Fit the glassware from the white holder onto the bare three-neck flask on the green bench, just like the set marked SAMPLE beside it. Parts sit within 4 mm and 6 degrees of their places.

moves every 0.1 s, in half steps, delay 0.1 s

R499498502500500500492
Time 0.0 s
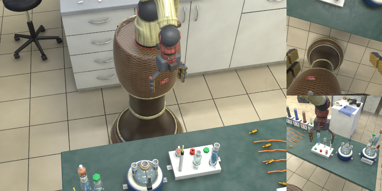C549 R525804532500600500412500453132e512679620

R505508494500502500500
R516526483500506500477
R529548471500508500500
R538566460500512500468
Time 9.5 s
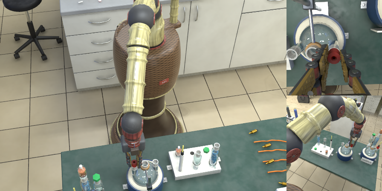C549 R489845459500600500402500482022e498727552

R501498504500500500514
hold
hold
hold
hold
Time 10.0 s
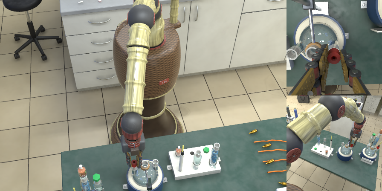C549 R489845459500600501402500482024e498727552

hold
hold
hold
hold
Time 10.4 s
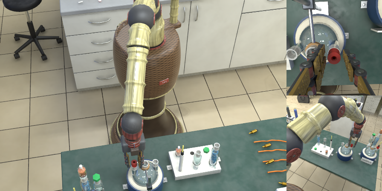C549 R489845459500600501402500482036e498727552

hold
hold
R501494504
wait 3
R501472504
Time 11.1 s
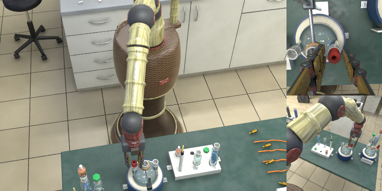C549 R489845459500600500402500482036e498726552

R506446505
R523424508
R542418515500500500503
R566424518
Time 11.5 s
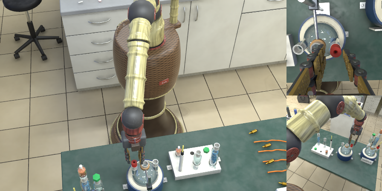C549 R491836460500600500402500482036e499721555

R583440522500500500504
R593456525
R595464525
R597474526
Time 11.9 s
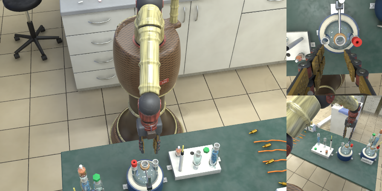C549 R507823464499600500402499482040e508713562

R598484528499500498503
R598502530
R592520532
R577544528
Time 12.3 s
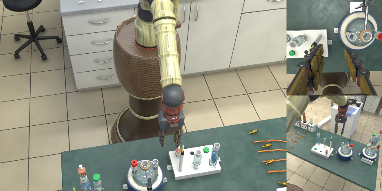C549 R528820469500600499402500482043e517709566

R558560521
R531560514
R510548507
R499524504
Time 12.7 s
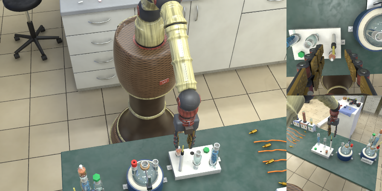C549 R541832473500600500402500482043e523712565

R499504504500500500500
hold
hold
R500512500500500500489
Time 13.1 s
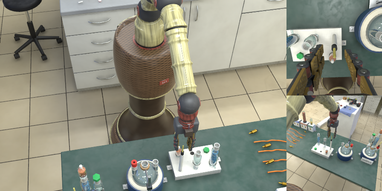C549 R541836474500600500402500482043e524713564

R500526500500500500481
R499536502
R499534502500500500479
R499532504
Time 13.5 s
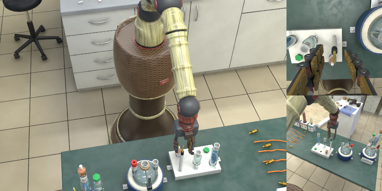C549 R541841473500600500402500482043e524716562

R501524504
R501510504
R501500502
hold
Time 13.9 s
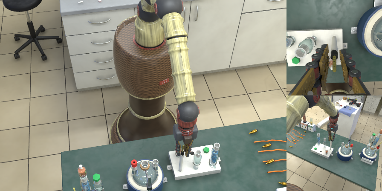C549 R541847474500600501402500482022e524719560

R499496502500500500478
hold
hold
hold
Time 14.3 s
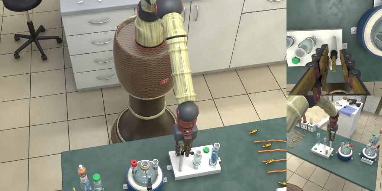C549 R541847474500600501402500482022e524719560

hold
hold
hold
hold
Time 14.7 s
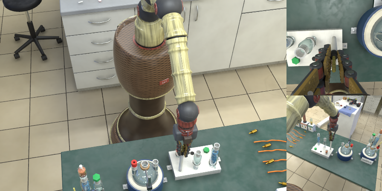C549 R541847473500600501402500482012e524719560

hold
hold
hold
hold
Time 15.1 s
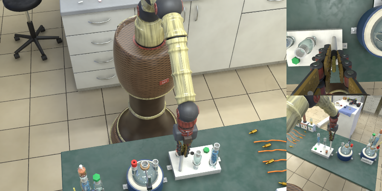C549 R541847473500600501402500482011e524719560

R501474504
R501448504
R501424502
R501416504
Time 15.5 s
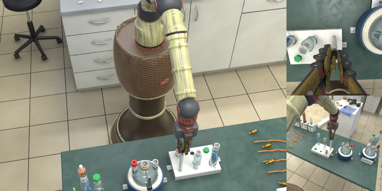C549 R541840473500600500402500482011e524716562

R501412502500500500500
R501410502
R501410502
R501410502
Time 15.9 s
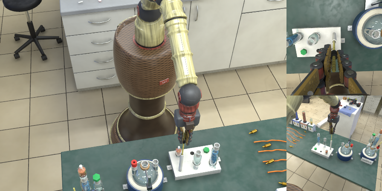C549 R541821474500600500402500482011e523709567

R498412501
R492414500
R469420494
R444432487
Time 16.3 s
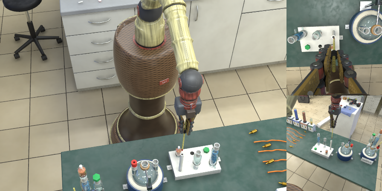C549 R540803473500600500402500482011e522703572

R421448479
R405466475
R399480475
R399486475
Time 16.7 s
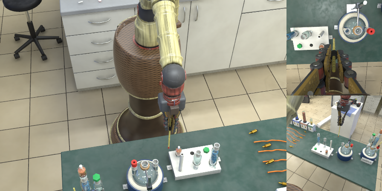C549 R522794468500600500402500482011e515702571

R400494477
R402502478
R407512479
R415524479
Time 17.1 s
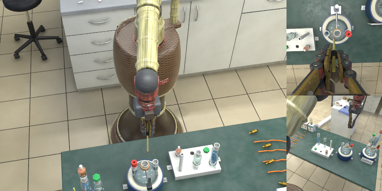C549 R500794462500600501402500482011e505705567

R440534486
R467536495
R490520503
R500502506
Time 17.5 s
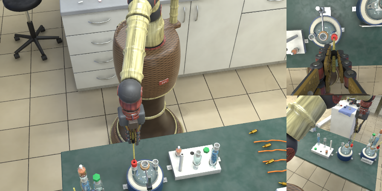C549 R488802459500600501402500482011e499711562

hold
hold
R499510502
R501522502
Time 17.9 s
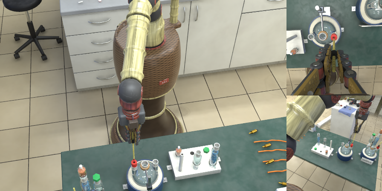C549 R488802459500600500402500482011e499711562

R501530504
R503530503
R502540506
R502552506
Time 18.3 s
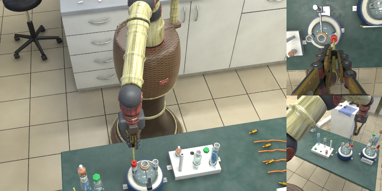C549 R488809459500600500402500482011e499712561

R501564504
R501570504
R501574504
R501568504
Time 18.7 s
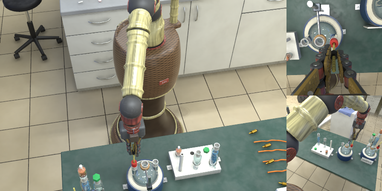C549 R488824459500600501402500482011e499717558

R501556504
R499546504
R501534504
R501526504
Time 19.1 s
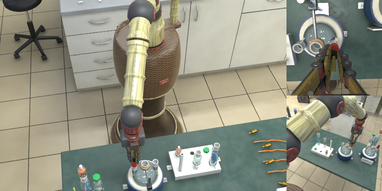C549 R488837459500600501402500482011e498722555

R501514504
hold
hold
R501502504
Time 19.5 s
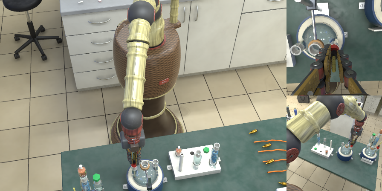C549 R488839459500600500402500482011e498724554

R501500504500500500515
hold
hold
hold
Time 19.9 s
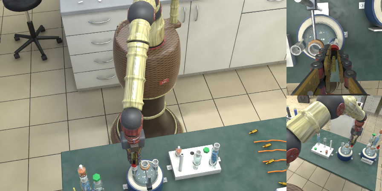C549 R488839459500600500402500482011e498724554

hold
hold
hold
hold
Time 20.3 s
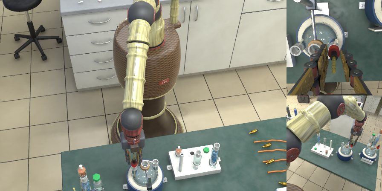C549 R488839459500600500402500482026e498724554

hold
hold
R501470502
R501440502
R503410503
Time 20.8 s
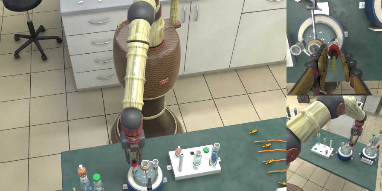C549 R488838459500600501402500482026e498723555

R509400508
R528406511
R551428517500500500505
R578460523
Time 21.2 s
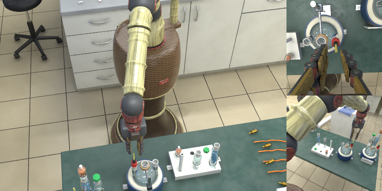C549 R491818460500600500402500482026e500714560

R596486529500500500508
R602512529
R600526529502500499510
R598536528
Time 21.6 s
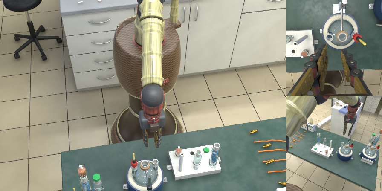C549 R510815465499600499402499482029e509709565

R595538527499500498503
R595540527
R597538526499500498503
R597542526
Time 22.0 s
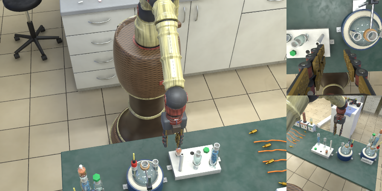C549 R531824470500600500402500482039e518710566

R595546527
R588548524500500500500
R579550521500500500503
R554552515
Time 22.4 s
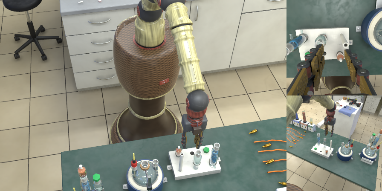C549 R551834475499600500402499482042e528714565

R530544510
R508524506
hold
hold
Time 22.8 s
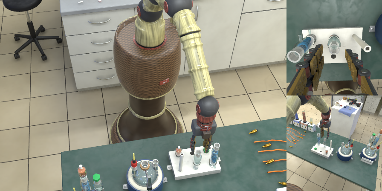C549 R560844477499600501402499482045e533719563

hold
hold
hold
hold
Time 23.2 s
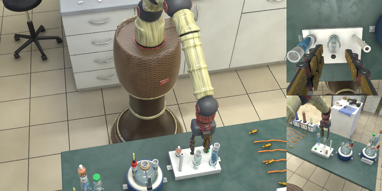C549 R559844477500600500402500482045e533718563

R498496501
hold
hold
hold
R501512502500500500495
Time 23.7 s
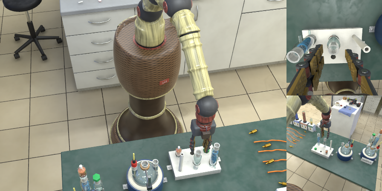C549 R559844477500600500402500482045e533719563

R501526502500500500491
R501534502
R500534500498500499490
R501530502
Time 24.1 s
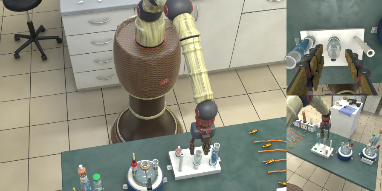C549 R560850477500600501402500482044e534721561

R499524504500500500500
hold
R499502502
hold
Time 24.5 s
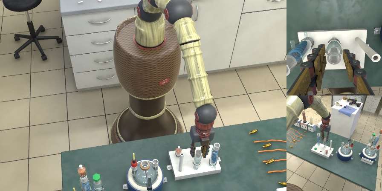C549 R560855477500600500402500482035e534724559

R499496502500500500465
hold
hold
hold
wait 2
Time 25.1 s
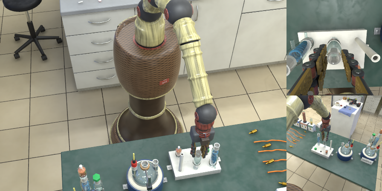C549 R560855477500600501402500482026e534724559

hold
hold
hold
hold
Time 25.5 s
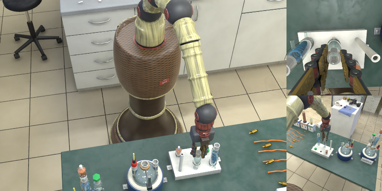C549 R560855477500600500402500482024e534724559

hold
hold
R501472502
R501444502
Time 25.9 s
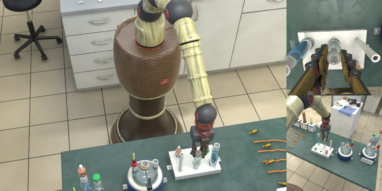C549 R560855477500600500402500482024e534724559

R498412501
R496398501
R491390490
R482394482
